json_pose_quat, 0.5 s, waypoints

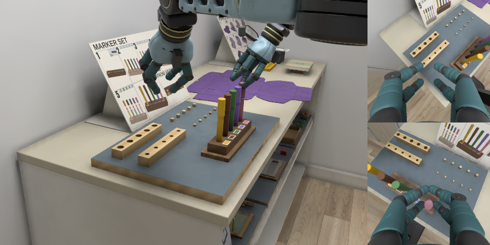R 454 -79 188, 47 27 -84, 50 -87 0, 0, tips 19 -6 130, 19 7 130, -19 15 132, -19 -16 132. L 520 249 249, 38 -38 -84, -71 -71 0, 19, tips 19 18 131, 19 -18 131, -19 -18 131, -19 18 131. Base. Camera 151 905 456, 41 -84 -37, -89 -45 3
{"right": {"position": [0.454, -0.079, 0.188], "rotation": [0.073, -0.926, -0.247, -0.275], "gripper": 0.000, "thumb": [0.019, -0.006, 0.130], "index": [0.019, 0.007, 0.130], "middle": [-0.019, 0.015, 0.132], "ring": [-0.019, -0.016, 0.132]}, "left": {"position": [0.520, 0.249, 0.249], "rotation": [0.108, 0.886, -0.367, 0.261], "gripper": 0.019, "thumb": [0.019, 0.018, 0.131], "index": [0.019, -0.018, 0.131], "middle": [-0.019, -0.018, 0.131], "ring": [-0.019, 0.018, 0.131]}, "base": [0.000, 0.000, 0.000]}

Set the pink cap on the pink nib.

{"right": {"position": [0.453, -0.078, 0.187], "gripper": 0.016, "thumb": [0.019, -0.018, 0.131], "index": [0.019, 0.018, 0.131], "middle": [-0.019, 0.019, 0.131], "ring": [-0.019, -0.019, 0.131]}, "left": {"position": [0.520, 0.250, 0.249], "ring": [-0.019, 0.019, 0.131]}}
